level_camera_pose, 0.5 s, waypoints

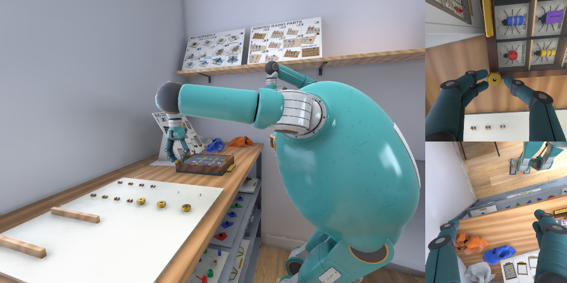R 323 54 1183, 0 100 0, -52 0 -86, 126, tips 0 -75 146, 12 74 147, -12 74 147. L -163 236 917, 0 100 1, 89 0 -45, 27, tips 0 23 145, 12 -22 147, -12 -21 147. Base. Camera 299, -1 17 98, 100 3 0
R581513546500600500448500414126t500500500i500500500m500500500 L459559479500600501589500455027t500500500i500500500m500500500 B500500500

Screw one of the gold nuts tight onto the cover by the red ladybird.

L459559480500600501584500555028t500501500m500499500
